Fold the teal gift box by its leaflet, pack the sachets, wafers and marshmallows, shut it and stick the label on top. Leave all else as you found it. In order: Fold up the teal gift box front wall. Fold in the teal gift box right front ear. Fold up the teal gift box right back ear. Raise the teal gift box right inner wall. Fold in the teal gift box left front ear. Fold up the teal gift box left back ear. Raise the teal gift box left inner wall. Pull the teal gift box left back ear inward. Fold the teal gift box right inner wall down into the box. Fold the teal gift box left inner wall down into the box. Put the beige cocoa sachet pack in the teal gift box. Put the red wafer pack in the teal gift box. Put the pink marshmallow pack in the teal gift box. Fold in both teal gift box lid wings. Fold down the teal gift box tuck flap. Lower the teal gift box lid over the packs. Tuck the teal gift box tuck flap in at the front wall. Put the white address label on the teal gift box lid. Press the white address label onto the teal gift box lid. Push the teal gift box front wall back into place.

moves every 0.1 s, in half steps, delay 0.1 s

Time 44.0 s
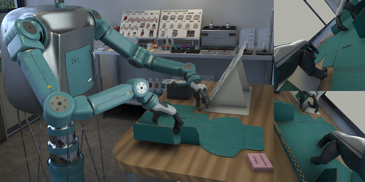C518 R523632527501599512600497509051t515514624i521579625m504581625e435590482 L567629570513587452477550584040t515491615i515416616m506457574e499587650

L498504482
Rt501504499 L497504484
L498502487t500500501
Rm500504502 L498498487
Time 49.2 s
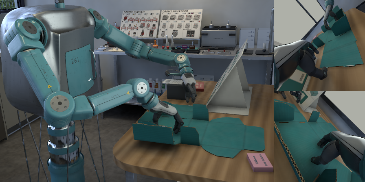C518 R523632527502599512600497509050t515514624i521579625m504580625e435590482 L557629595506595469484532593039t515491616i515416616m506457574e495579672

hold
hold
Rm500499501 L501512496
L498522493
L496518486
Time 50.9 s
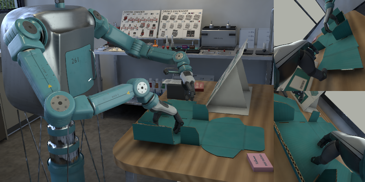C518 R523632527501599511600498509050t515514624i521579625m504580625e436590482 L555624590506594467485533593042t513494616i515416616m506457574e496578672

Rt498505499 L484466461482500498500t505495498
L480476453479500499500t505494498
L478486446479500499500t505495499e493518491
Rm501498502 L478502442485500499500
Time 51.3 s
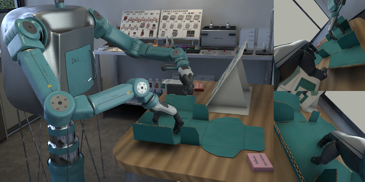C518 R523632527501599511600498509050t515514624i521579625m504580625e436590482 L552615584508589456485545588039t515490614i515416616m506457574e494579673

L479512444
Rt498504500 L485516457t501504502
Rm501498502 L493518478t500506502
L507522515t499508503
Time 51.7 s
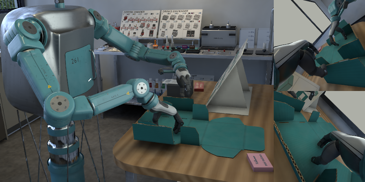C518 R523632527502599512600497509049t515515624i521579625m504580625e435590482 L548615573509587451486550585032t518484613i515416616m506457574e495582669

Rt499503500 L517528544t498510502
L517532538t498506501
L507540515
Rm500498501 L503540499t499501500
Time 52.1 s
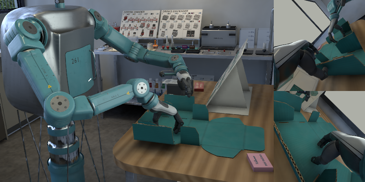C518 R523632527502599511600497509049t515515624i521579625m505579625e435590482 L550620579509586450486550585042t516493616i515416616m506457574e492584670

L500530494t499499500
L498504489t499498500
Rt499503501 L497476484t500498500
L495460479t500497500
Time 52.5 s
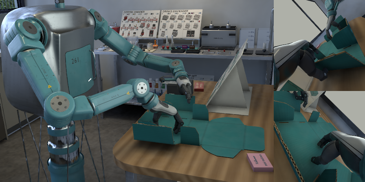C518 R523632527502599512600497509049t515515624i521579625m504579625e435590482 L550625578509586450486550585042t515494616i515416616m506457574e491586668

Rt499502501 L492456474t500497499e516478508
Rt499502500m500499501 L491456465t501496499
L489460458
L485466451t503494499
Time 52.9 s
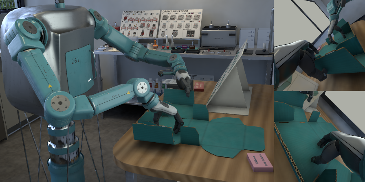C518 R523632527501599511600498509049t514515625i521579625m504579625e436590482 L548616574509587451486550586044t513495616i515416616m506456574e495582670

Rt500501500 L484474448t504493498
L490476469501498504500t504492498
L497474497502494505500t505492498
L497462514506492506500t504493498m501502501
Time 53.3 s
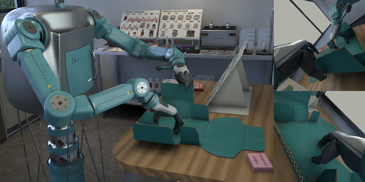C518 R523632527501599512600498509049t514515625i521579625m504580625e436590482 L545608567509588453485548587042t514492615i515416616m506455573e498578668

L489450519512490508500
Rm501499501 L476450515517490512500t501498500
L470452509520488515500t500501501
Rt500500499 L470454507518488515500t499504501m499499500
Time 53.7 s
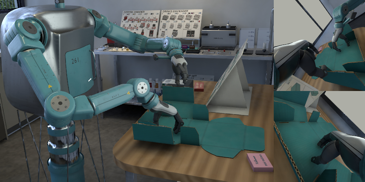C518 R523632527501599512600498509049t515515625i521579625m504579625e436590482 L542598570506592462477539589034t517486614i515416616m507457574e501571672

L475462506515490512500t498504501
L486480504510494508500t498503501
hold
hold
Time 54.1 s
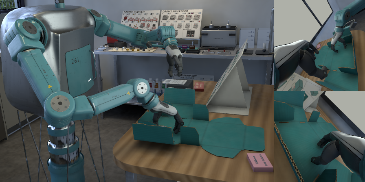C518 R523632527501599512600498509050t515514624i521579625m504579625e436590482 L536591572501596472468526591038t516490615i515416616m506456574e503566673

Rt500501501
Rm500500502 L502500501t500501500
Lt500503502i500497503m500500504
Rt500500501 L503502499t502509506i502490507m499499520
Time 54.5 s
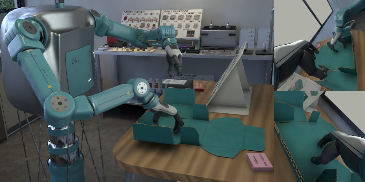C518 R523632527501599512600498509049t515515624i521579625m504579625e436590482 L536590572501596473467526591040t515491616i515416616m506456574e503566673

Lt501515508i504486508m498478542
Lt498517505i505486505m498445545
Lt499512502i504492502m499446530
Lt501507500i503496500m500462509
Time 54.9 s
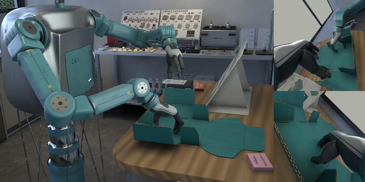C518 R523632527501599512600498509049t515515625i521579625m504579625e436590482 L536591572501596473468526591082t515507623i519399625m504423623e503566673

Lt500503500i501497500m500481500
Li501497499
R492524499t501499500
R496504499
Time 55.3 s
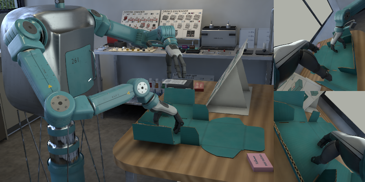C518 R523632527501599512600498509049t515515625i521579625m504579625e436590482 L536591572501596473468526591096t515512623i521396625m504394626e503566673

R502482501501496504500t501496500i500503501m500503502e511484491 L505504498500502500500t500493502i500502501m500503500
R504476506496484501500t500491500i500509501m500509501 L519512488506512496500t500487501i500507500m500508499
R504480512491472497500t499488500i500512500m500512499 L533524478510524491500t500485501i500510500m500512500
R502494513489466496500m500509498 L541530472512530489500t500489500i500510500m500512500
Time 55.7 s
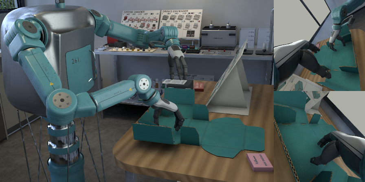C518 R523629527499600509599499517060t516509625i521585626m504585627e438587481 L539592571501597475474524593087t515503625i521402626m504399625e504566671

R504498514489466496500 L544530471512532489500t500490500i500510500m500513501
R501500515489466496500 L543530473512530489500t500488500i500511500m500512500
R501500515489466496500 L541530472512530489500t500487500i500510500m500512500
R499500515489466496500 L541530472513530487500t500489500i500510500m500512500
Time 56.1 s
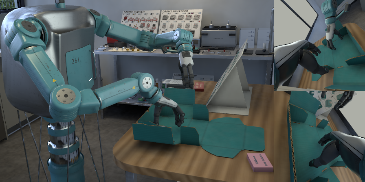C518 R524628530501600500591499542074t515502625i521591625m504592625e441584480 L549599565503599483498517599059t515489625i521416626m504415626e510567657

R499500515489466494500 L544530471513530487500t500491500i500512500m500512500
R499502515489466494500 L543532473513530487500t500491500i500512500m500512500
R502500513489466496500 L543534473512528489500t500498500i500502500m500501500
R501502515489466496500 L540540476510526489500t501492498i500507498m500504499
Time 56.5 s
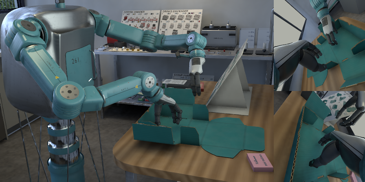C518 R524628533506600492577500564075t515502625i521591625m504592625e444582480 L558606559509599491522507597033t515477625i521429626m504429626e514565640

R499504515489468496500 L535548478510522491500t500499500i500504500m500503500
R499516510492478497500 L524554487506514494500t500498499i500503499m500502499
R501528504496488499500 L515556493t501486497i500509498m500505499
R499536502 L511556498t500499500i500501500m500502500
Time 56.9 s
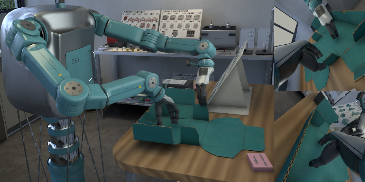C518 R524630535511599487563503577075t515502625i521591625m504592625e447580481 L564616555512599495535501594027t515474624i521433625m504431625e514561622

R499532502 L509550499t500497500i500502500m500502500
R497532497497500501500i501502500 L507532498t501489497i500508498m500505499
Ri501504501 Lt500503501i500498501m500500501
Ri502504501
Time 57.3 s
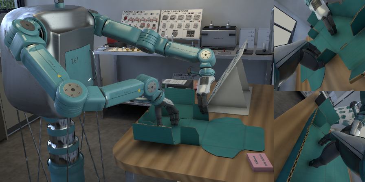C518 R525632536514598489562500579073t515502625i520588625m504592625e446581482 L565624555513599494535501594011t516464622i521440624m504436624e511560611

Ri502505501 Lm500498501
Ri502506500 Lm500499500
Ri502507500
Ri502507500
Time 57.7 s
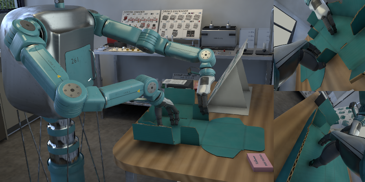C518 R525632536515598490561499579073t515502625i520588626m504592625e445581482 L566624555513599495535500594024t515472624i521434626m504434625e511560611

Ri503508500
hold
Ri503509499
hold
Ri502510499
R496530499 Lt500494500i500506500m500505500
hold
Ri503510499 Li500506500m500506500
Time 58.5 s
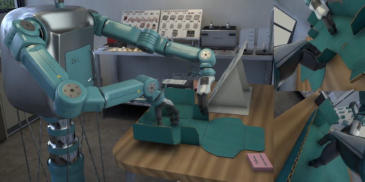C518 R525632536515598490562499579074t515502625i521589625m504592625e445581482 L566624555513599495535500594019t515470624i521437626m504436626e511560611

Ri503511499 Lt500496500i500506500m500506500
Lt500496500i500506500m500506500
Lt500496500i500507500m500506500
Ri503512499 Lt500496500i500507500m500506500
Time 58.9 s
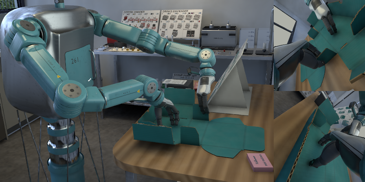C518 R525632536515598490562499579074t515502625i521590625m504592625e445581482 L566624555513599495535500594006t516465624i521444626m504443626e512560611

Lt499496500m500506499
L504500501i500503499
R497532501i502512499 L502498501501500498500t500496498i500504498m500501499
R497534501 L497494503499500497500t501491497i499506498m500501499
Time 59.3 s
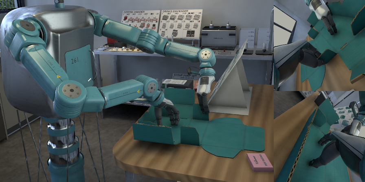C518 R525632536515598490562499579075t515502625i521592625m504592625e445581482 L566624555513599495535500594000t515463625i521448626m504448626e512560611

Ri501504499 L492490504499500497500t501488495i499507497m501502498
Rt501505500i500495500m500498500 L490490505499500497500t501489496
Rt501509501i500491501m500497500 L488490504498500495500i499508497m500503499
Rt502512501i500489502m500496500 L485490507e503510552
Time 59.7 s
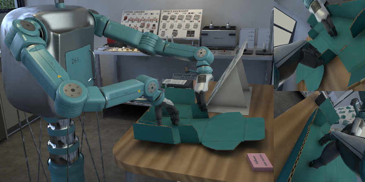C518 R525633536514598489562500579079t514500624i521597624m504591625e446581482 L564622555516598494535500594000t515462624i521448626m505448625e513565621

R496532494 L480490508497500497500
Ri500490501 L478492507497502497500t503489497
Rt502509500 L476494509498502495500
Rt502508500 L475496510499500496500
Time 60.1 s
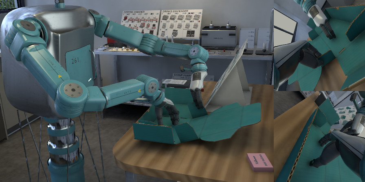C518 R525632537514598489561500579073t513503625i520595625m504588625e446581482 L560619557521598492535500594000t514462624i520449626m504448625e513567632

Rt502507500i501491501m500501500 L473500510499500497500
Rt502505500i501492501m500502500 L471502509499500497500
Rt502503500i501493501 L471506511499500496500
Rt502502500i501494501m500502500 L471508511499500496500
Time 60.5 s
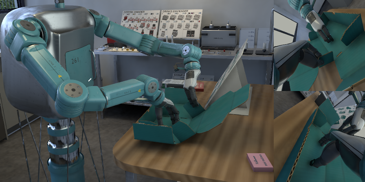C518 R525632537514598489561500579073t513504624i520595625m504589625e446581482 L554618559525596491535500594000t513462624i520449626m504448625e512569640

Rt502501500 L473510512499502497500
L473514510499502497500t505489496i500508497
Rt502500501i501495501m500501500 L475516510499500497500
L478516509499500497500
